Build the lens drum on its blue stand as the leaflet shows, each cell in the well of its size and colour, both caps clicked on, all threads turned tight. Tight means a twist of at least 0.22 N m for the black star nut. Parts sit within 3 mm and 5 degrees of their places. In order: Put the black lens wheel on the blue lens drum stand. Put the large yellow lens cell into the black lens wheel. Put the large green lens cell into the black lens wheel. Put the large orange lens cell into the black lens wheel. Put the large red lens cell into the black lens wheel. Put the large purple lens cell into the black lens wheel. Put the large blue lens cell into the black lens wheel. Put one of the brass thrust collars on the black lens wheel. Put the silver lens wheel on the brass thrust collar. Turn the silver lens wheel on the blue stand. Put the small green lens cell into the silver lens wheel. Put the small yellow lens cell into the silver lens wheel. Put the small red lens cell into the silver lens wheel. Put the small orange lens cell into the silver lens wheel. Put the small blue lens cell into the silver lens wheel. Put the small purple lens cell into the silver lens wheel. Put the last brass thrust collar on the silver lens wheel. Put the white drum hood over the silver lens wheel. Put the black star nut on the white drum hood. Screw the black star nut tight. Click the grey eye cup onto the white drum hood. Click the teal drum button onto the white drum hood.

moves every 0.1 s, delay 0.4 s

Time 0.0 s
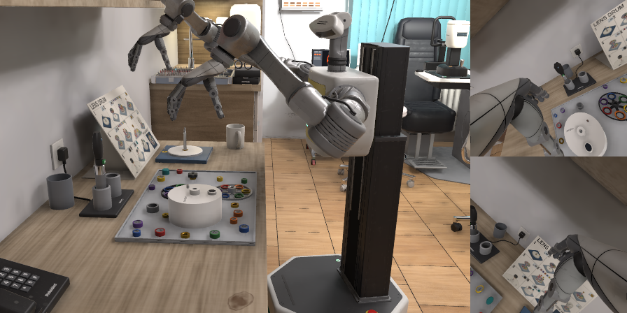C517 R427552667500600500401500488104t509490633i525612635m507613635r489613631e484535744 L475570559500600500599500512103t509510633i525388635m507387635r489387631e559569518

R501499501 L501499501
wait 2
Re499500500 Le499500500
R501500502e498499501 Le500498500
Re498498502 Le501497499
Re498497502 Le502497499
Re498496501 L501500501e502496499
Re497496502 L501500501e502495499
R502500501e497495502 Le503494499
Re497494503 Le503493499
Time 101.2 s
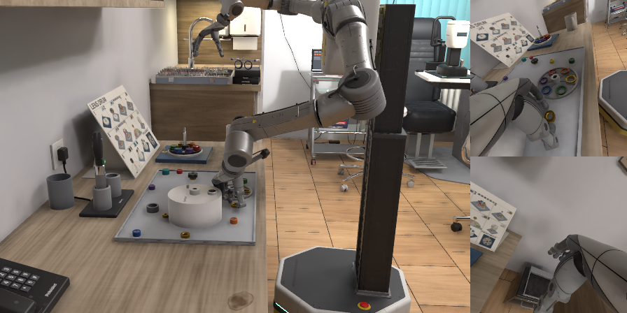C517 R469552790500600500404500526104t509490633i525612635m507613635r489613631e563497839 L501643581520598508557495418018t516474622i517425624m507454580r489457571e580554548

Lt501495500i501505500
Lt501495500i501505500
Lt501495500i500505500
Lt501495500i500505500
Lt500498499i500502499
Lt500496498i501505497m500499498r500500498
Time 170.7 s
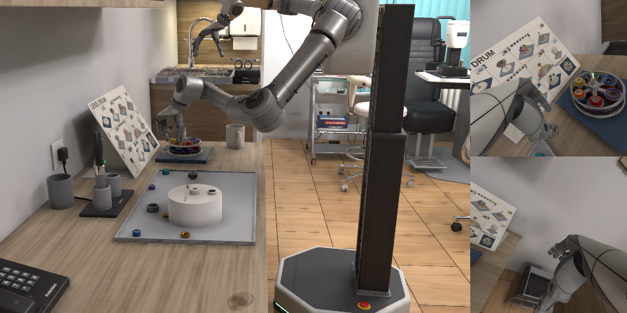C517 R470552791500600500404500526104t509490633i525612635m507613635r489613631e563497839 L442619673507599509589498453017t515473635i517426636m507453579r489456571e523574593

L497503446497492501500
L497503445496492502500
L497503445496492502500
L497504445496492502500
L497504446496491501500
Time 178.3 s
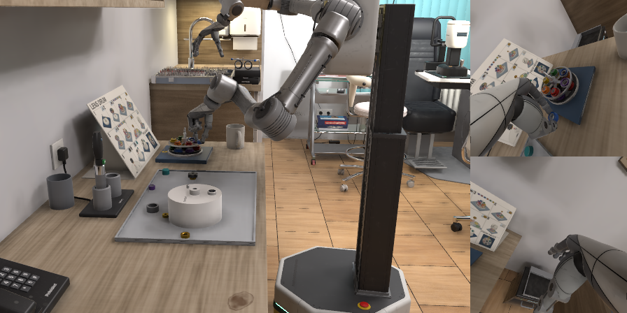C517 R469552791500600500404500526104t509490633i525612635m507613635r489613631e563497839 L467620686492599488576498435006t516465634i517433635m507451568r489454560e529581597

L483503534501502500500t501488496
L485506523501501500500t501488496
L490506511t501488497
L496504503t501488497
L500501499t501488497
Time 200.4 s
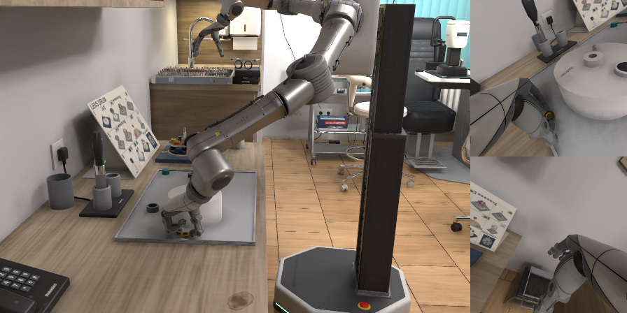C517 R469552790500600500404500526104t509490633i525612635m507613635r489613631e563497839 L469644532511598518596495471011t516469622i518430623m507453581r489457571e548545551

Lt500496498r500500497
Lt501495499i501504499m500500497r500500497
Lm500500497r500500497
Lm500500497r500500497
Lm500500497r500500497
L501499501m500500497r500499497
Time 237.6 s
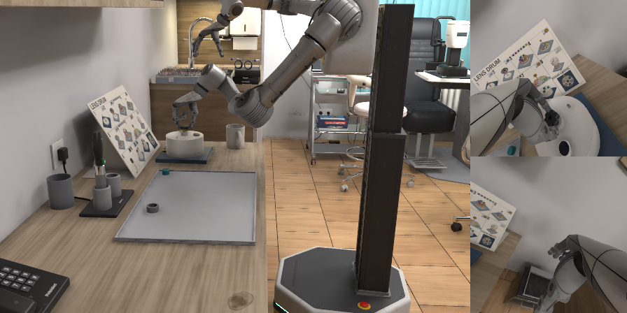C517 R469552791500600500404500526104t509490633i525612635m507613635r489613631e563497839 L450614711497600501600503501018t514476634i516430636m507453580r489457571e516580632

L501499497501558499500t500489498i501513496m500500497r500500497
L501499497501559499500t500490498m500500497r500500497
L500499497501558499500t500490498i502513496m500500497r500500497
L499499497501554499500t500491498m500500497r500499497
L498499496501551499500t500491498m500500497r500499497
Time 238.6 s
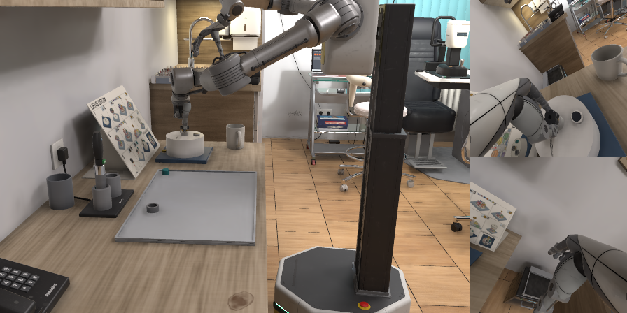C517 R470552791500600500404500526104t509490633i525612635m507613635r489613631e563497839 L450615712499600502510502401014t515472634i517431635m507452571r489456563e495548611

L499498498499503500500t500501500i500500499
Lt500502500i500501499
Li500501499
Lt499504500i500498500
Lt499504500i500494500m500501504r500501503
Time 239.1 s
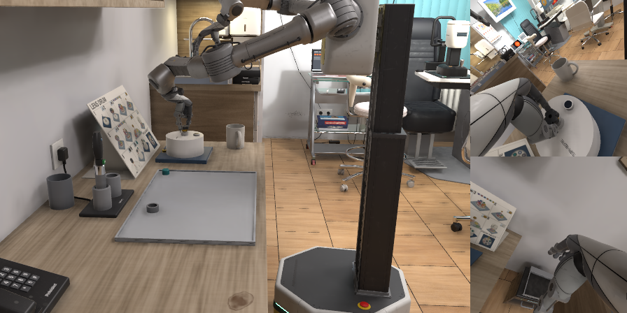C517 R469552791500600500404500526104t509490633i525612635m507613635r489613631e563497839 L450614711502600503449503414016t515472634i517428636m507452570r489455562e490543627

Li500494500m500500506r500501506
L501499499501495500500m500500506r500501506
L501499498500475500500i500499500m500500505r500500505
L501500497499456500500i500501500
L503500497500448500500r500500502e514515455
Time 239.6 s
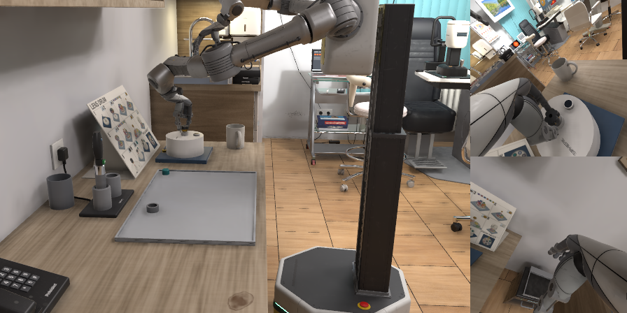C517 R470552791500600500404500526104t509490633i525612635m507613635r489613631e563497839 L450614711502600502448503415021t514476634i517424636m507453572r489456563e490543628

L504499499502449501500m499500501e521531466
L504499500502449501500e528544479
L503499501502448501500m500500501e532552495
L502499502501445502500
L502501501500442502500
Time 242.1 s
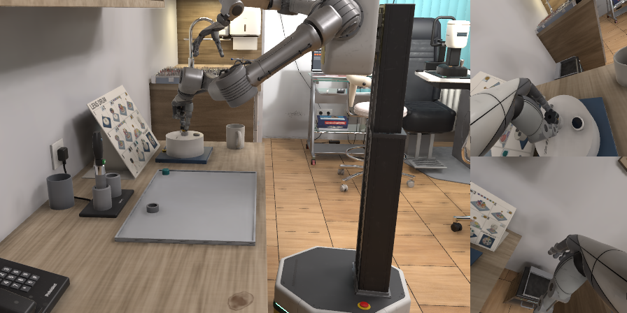C517 R470552791500600500404500526104t509490633i525612635m507613635r489613631e563497839 L450615711498600501536502407013t515471634i517430635m507453572r489456564e500556609

L499497500501522499500t500501500i500501500m500501502r500501501
L499498499500507499500t500501500i501500500
Lt500501500i501500500
Lt500501500i500500499
Lt500502500
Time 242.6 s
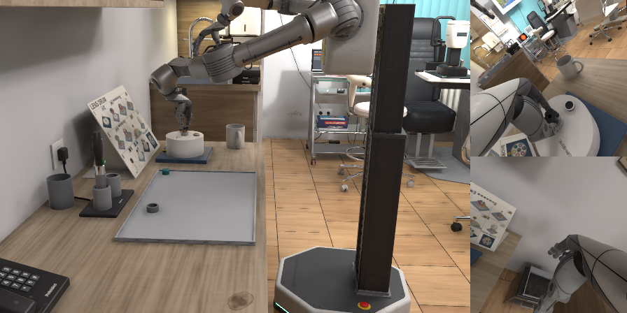C517 R470552791500600500404500526104t509490633i525612635m507613635r489613631e563497839 L450615711501600503453503412014t515470634i517429636m507452568r489455561e491543625

Lt499505500i499495500m500500501r500500501
L501498499t499505500i499494500m500500505r500501505
Lm500500507r500501506
L501499499500488500500t500501500i500499500m499500507r500500506
L501500498500467501500i500501500r500500504
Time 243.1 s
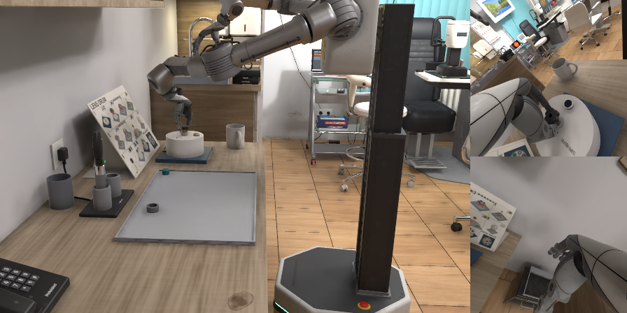C517 R470552791500600500404500526104t509490633i525612635m507613635r489613631e563497839 L450615711502600503448503415017t515473634i517426635m507453570r489456562e490543628

L501500496500452501500m500500502r500500503
L503499497501448500500m500500501e516521458
L504499499502449500500e523536471
L504500501502449501500e529548485
L503499501501447501500m500499501e533553500
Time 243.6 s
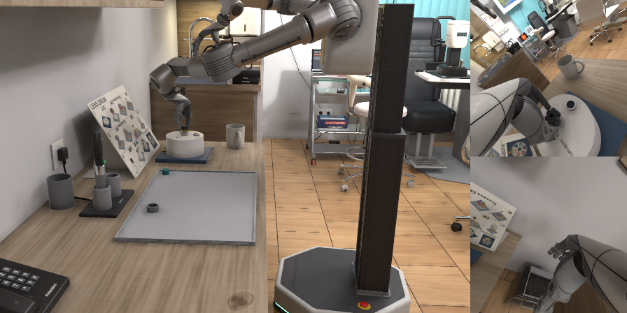C517 R469552791500600500404500526104t509490633i525612635m507613635r489613631e563497839 L449615712501600501466502406024t514477634i517421636m507453579r489457570e491543622

L503500501501445501500
L502500500500442502500i499501500m500500501
L501500500500441502500t501496500i500505500
L501500500499443502500i500506500e521530553
L502500500499458502500t501496500i500506500
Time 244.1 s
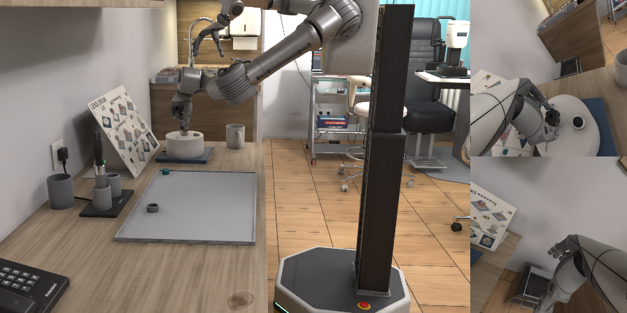C517 R470552791500600500404500526104t509490633i525612635m507613635r489613631e563497839 L450614711500600502554501416023t514477634i517421636m507453580r489457571e503560609

L501499500499477502500t500502500i500506500
L501500499499490501500i500506500
Li500506500
L501499499499500500500t500497500i500504499
L501499499499504500500t501492499i501508497m500500498r500500499
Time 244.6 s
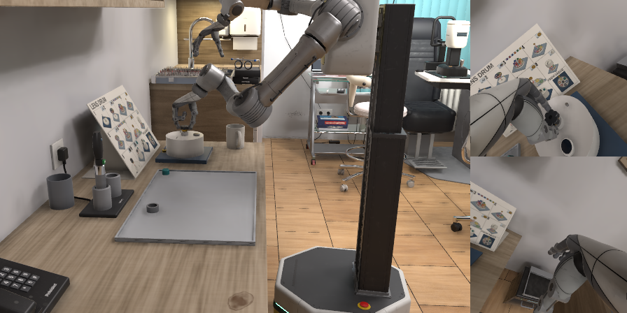C517 R470552791500600500404500526104t509490633i525612635m507613635r489613631e563497839 L450614711498600501599502490019t514475634i517426636m507453580r489457571e515579629

L501500499500521500500t501487498i502512496m500500496r500500497
L501499499500541500500t501489498e486483459
L502499498500555500500t501489498i502512497m500500497r500500497
L501499497501559499500t500489497m500500497r500500497
L501499497502559499500t500490497m500500497r500500497
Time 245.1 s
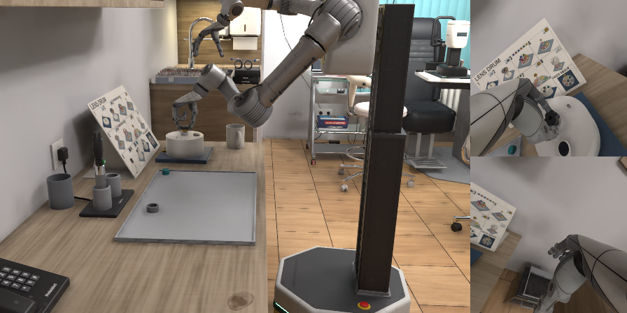C517 R469552791500600500404500526104t509490633i525612635m507613635r489613631e563497839 L450614711497600500600503501016t514474634i517431636m507453580r489457571e515580632

L500499498502558499500t500491498i501513496m500500497r500500497
L499499497501555499500t500491498m500500497r500499497
L498498497501550499500t500491498m500500497r500499497
L498498497500548499500t500490498m500500497r500499497
L497498497500550499500t500490498m500500497r500499498
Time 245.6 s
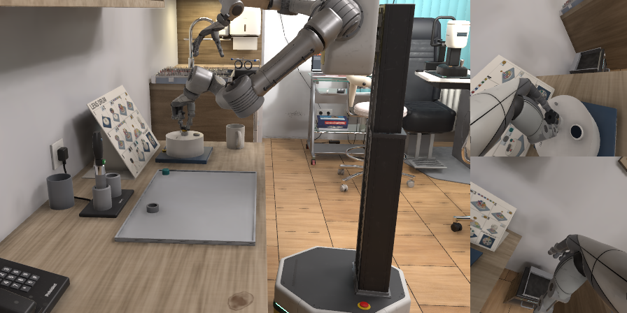C517 R470552791500600500404500526104t509490633i525612635m507613635r489613631e563497839 L450615711498600501571502430014t515472634i517431636m507453575r489457566e505565611

L498497498501550499500t500493499i502510498
L499497499501534499500t500498499i501504499m500500501r500500501
L499497499500515500500t500501500i500501500m500500502
L499498499500504500500t500502500
Li500501499
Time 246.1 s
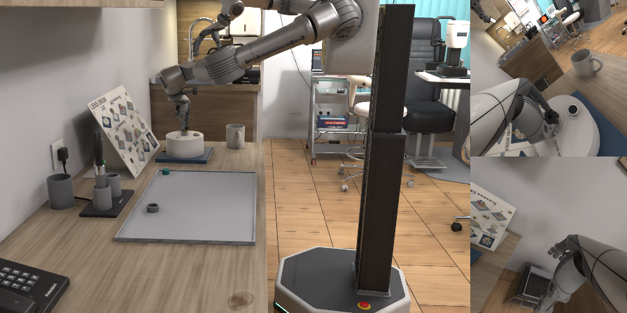C517 R470552791500600500404500526104t509490633i525612635m507613635r489613631e563497839 L450615711500600502477502403013t515471633i516430635m507453570r489455561e492544618

L500498499t500502500i500501499
Lt500503500i500499499
Lt499505500i499494499m500500502r500501503
Li499493500m500500506r500501506
L501499499500498500500t500502500i500495500m500500507r500501506
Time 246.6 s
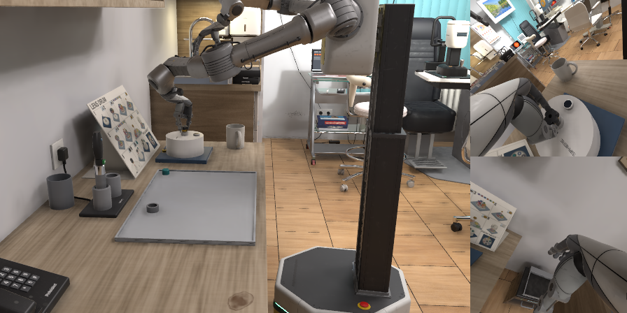C517 R470552791500600500404500526104t509490633i525612635m507613635r489613631e563497839 L450615711502600503448504415016t515473634i516427636m507453571r489455562e490543628

L501499498500480500500t500500501i500499501m500500506r500500505
L500500497499459501500r500500503
L502500496500449500500i500501500m500500502r500500502e511510453
L504499498502449500500e519525462
L504499500502449500500r500500501e526541476
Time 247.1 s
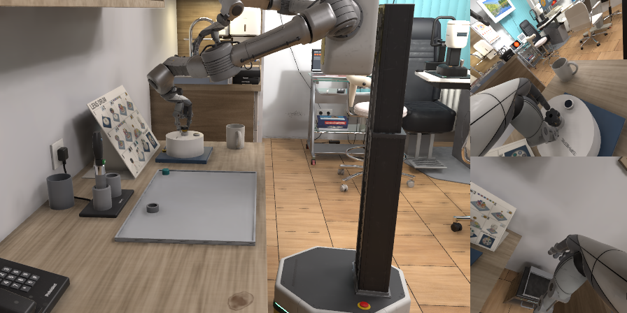C517 R469552791500600500404500526104t509490633i525612635m507613635r489613631e563497839 L450615711502600503448503415024t514478633i516421635m507453575r489456567e490543628

L504499502501448501500e531551492
L503500502501446502500
L502500501501443502500
L501500500500442502500t500497500i500502500
L501500499499441502500t501494500i500505500e524537549
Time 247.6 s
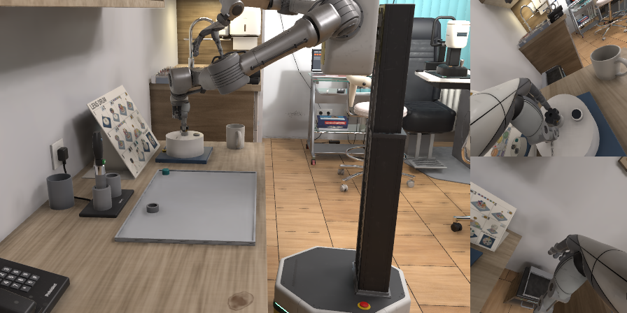C517 R470552791500600500404500526104t509490633i525612635m507613635r489613631e563497839 L449615711501600502527501404024t514477634i516421635m507453580r489456571e498552609

L502500500499447502500
L502499500499466502500t500500499i500505500
L501499500499483501500i500505500
L500500498499493501500t500501500i500505500
L501499498t500501500i500505500
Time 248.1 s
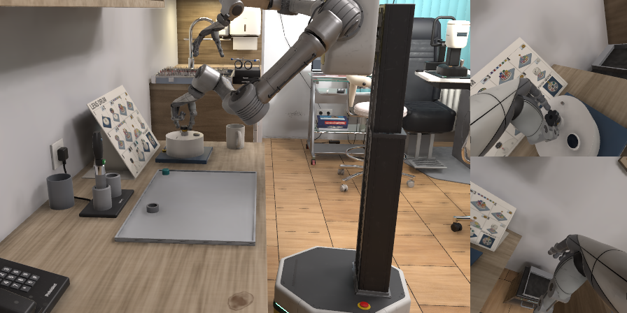C517 R470552791500600500404500526104t509490633i525612635m507613635r489613631e563497839 L449615711498600502596502470021t514476635i516423635m507453580r489456571e513576622

L502499499499501500500i500503500
L501499499500510500500t500496500i500504499r500500499
L501500499500530500500t500491498i501509497m500500497r500500497e489487470
L501500498500548500500t501488498i502512497
L501499498501557499500t501488497i502512496m500500496r500500497
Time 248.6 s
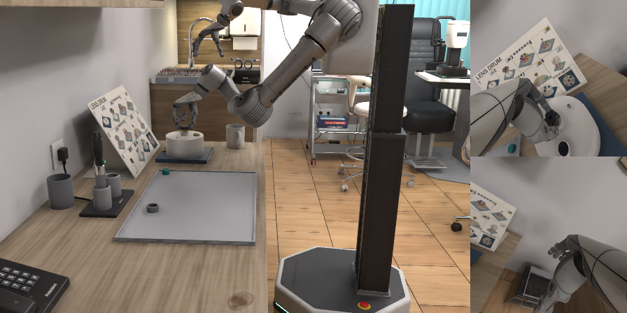C517 R469552791500600500404500526104t509490633i525612635m507613635r489613631e563497839 L450615711497600500600503504018t514476634i516429636m507453580r489456571e515580632

L501499498501559499500t500489498m500500497r500500497
L501498498501559499500t500490498m500500497r500500497
L500498497502557499500t500490498i502512497m500500497r500500497
L499498497502553499500t500490498m500500497r500499497
L498498497501549499500t500490498m500500497r500499497
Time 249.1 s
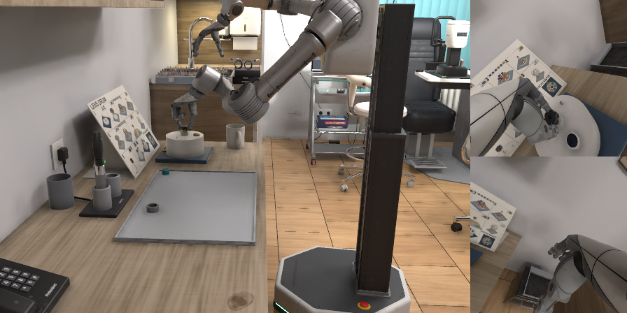C517 R470552791500600500404500526104t509490633i525612635m507613635r489613631e563497839 L450615711497600500586502449014t515473634i517431635m507453577r489456568e510572617

L498498497500549499500t500491498m500500497r500499497
L498498498500552499500t500491498m500500497
L499497499501545499500t500495499i501508498m500500499
L499497499501526499500t500501500i500502500m500500502r500500501
L499497499500510499500i500501500
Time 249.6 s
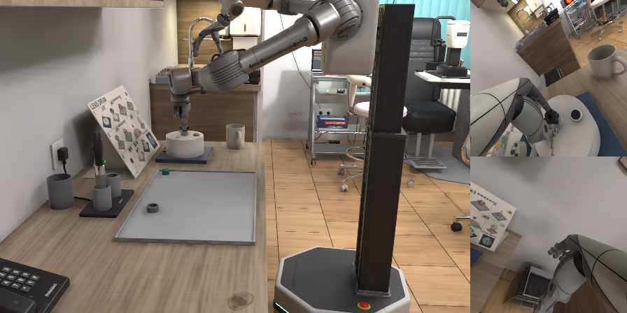C517 R470552791500600500404500526104t509490633i525612635m507613635r489613631e563497839 L450615712499600502505502400014t515472634i517430635m507453572r489455563e494546612

Lt500501500i500500499
Lt500501500i500501499
Lt500502500i500500499
L501499499t499505500i500497500
Li500494500m500500504r500501504
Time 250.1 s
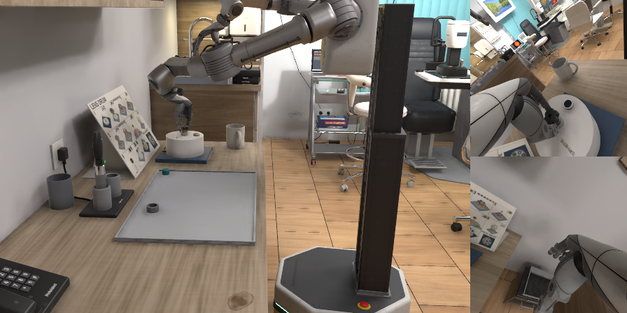C517 R469552791500600500404500526104t509490633i525612635m507613635r489613631e563497839 L450615711502600503448503415016t515472634i517427636m507453571r489455562e490543628

Lt500502500m500500506r500501506
L501499498500492501500i500498500m499500506r500501506
L501499498500472501500m499500504r500501505
L501500497500455500500r500500503
L503500497501450500500i499500500m500500502e513514457
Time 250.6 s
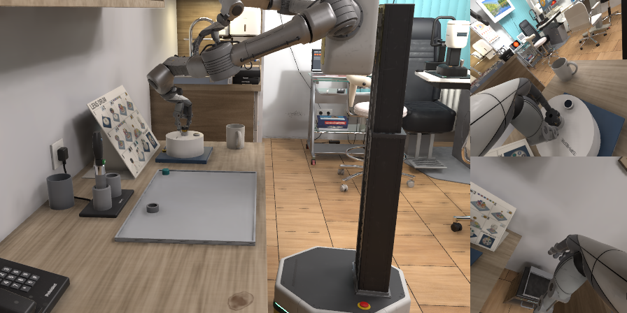C517 R470552791500600500404500526104t509490633i525612635m507613635r489613631e563497839 L450615712502600502448503415022t514477634i517423635m507453573r489455563e490543628

L503499499502451500500e519528468
L504499501502450501500t500501500
L503499501501448501500
L503499501501446502500
L502500500501442502500
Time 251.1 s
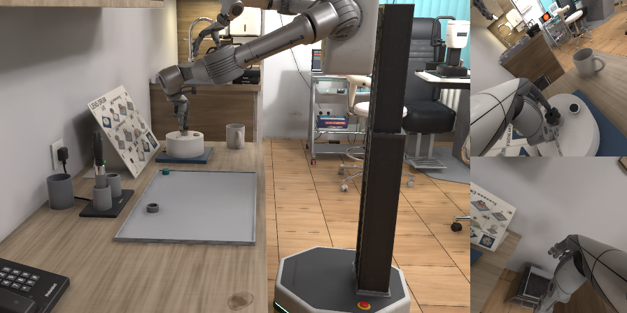C517 R470552791500600500404500526104t509490633i525612635m507613635r489613631e563497839 L449615711501600501489501401023t514477634i517421635m506453579r489457571e493545614

L501500500500440502500t500498501i500503500
L501500500500441501500t500496501i500505500
L502500500499451501500t501496500i500505500
L502500500498469502500t500499500i500505500
L501499500498485502500i500505500
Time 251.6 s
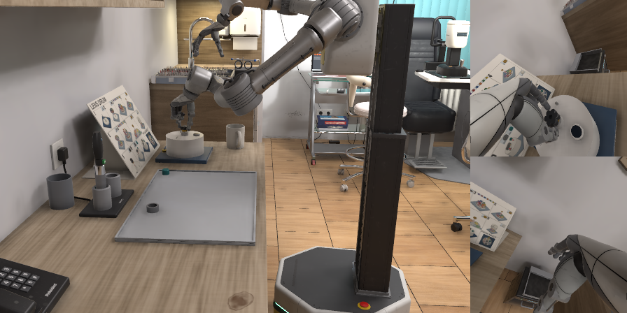C517 R470552791500600500404500526104t509490633i525612635m507613635r489613631e563497839 L450614711499600502572502430024t514477634i516421635m507453580r489456571e507568613

L501500498499494501500t500501500i500506500
L501500498i500506500
L501499499500502500500t500497499i500502499
L501499499500514500500t501493499i501506498m500500499r500500499
L501500499500534500500t501489498i501510497m500500496r500500497e487486465
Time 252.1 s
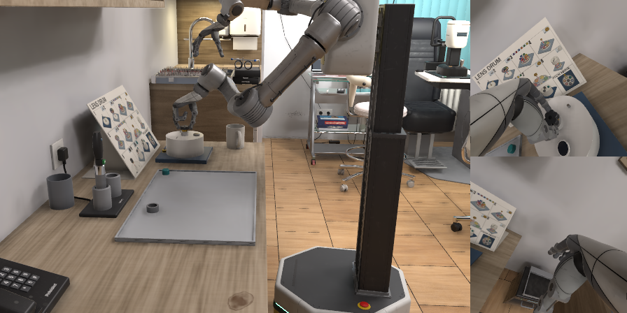C517 R470552791500600500404500526104t509490633i525612635m507613635r489613631e563497839 L450614711497600500600503504018t514475634i516427636m507453580r489456571e515580632

L501499498500551500500t501489498i502511497r500500497
L501499498500559499500t501488498i502512497m500500496r500500497
L501499498501560499500t501488497m500500497r500500497
L500499498502559499500t500489497i501513496m500500497r500500497
L500499497502556499500t500489497m500500497r500500497
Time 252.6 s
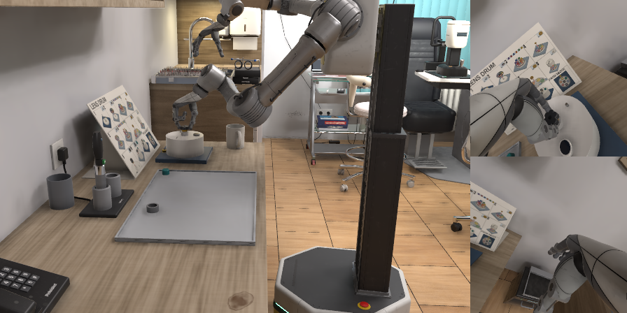C517 R470552791500600500404500526104t509490633i525612635m507613635r489613631e563497839 L450615711497600500599503484015t515473634i516430635m507453579r489456570e514578626

L499498497501552499500t501489498i502512497m500500497r500499497
L498498497500549499500t500489498m500500497r500499497
L497498497500550499500t500489498m500500497r500499497
L498498498501553499500t500490498i501512497
L499497499501543499500t500496499i500506498m500500499r500499500
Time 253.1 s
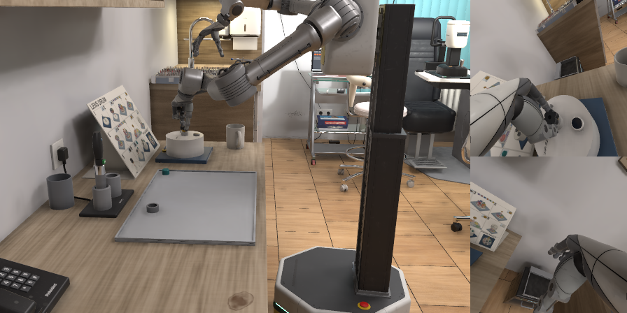C517 R470552791500600500404500526104t509490633i525612635m507613635r489613631e563497839 L450615712498600501546502411014t515472634i516431635m507453574r489456565e499555609

L499497500501523499500t500501500i500501500m500500502r500500502
L499498499t500501500
Lt500501500i500501500r500501501
Lt500501500i500501499
Lt499502500i500500499
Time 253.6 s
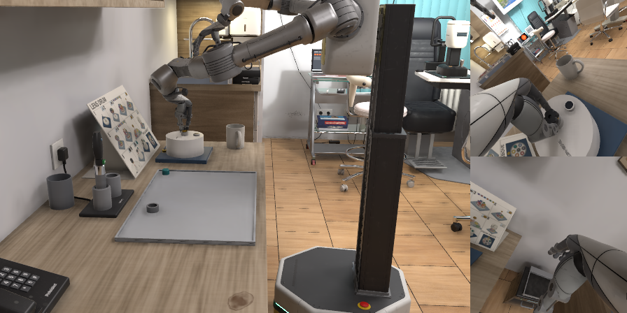C517 R470552791500600500404500526104t509490633i525612635m507613635r489613631e563497839 L450615711501600503453503412013t515471634i517429636m507453569r489455561e490543625

Lt499505500i500496499m500500501r500500501
Lt499505500i500494500m500500504r500501504
Li500494500m500500506r500501506
L501499499500489500500t500501500i500498500m500500506r500501506
L501499498499468501500m500500504
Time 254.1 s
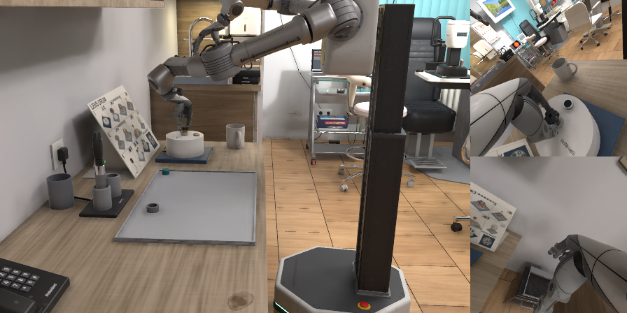C517 R470552791500600500404500526104t509490633i525612635m507613635r489613631e563497839 L450615711502600503448503415017t515473634i517426636m507453571r489455563e490543628

L501500497500453501500i499501500m500500503r500500502
L503499497501450500500r500500501e514515459
L504499499502452500500e520530471
L504499501502451501500e527545483
L503500501502448501500
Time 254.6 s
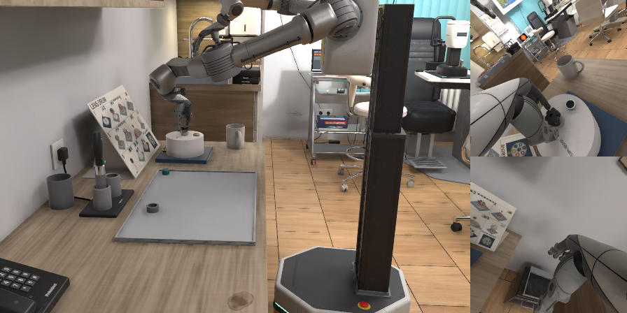C517 R469552791500600500404500526104t509490633i525612635m507613635r489613631e563497839 L449615711501600501466501406024t514477634i517421635m507453579r489457570e491543622

L502500501501445501500
L502500500500442501500
L502499500500441502500t500497500i500504500
L502500500499442502500t500496500i500505500
L501500500499454502500t500496500i500505500e515520546
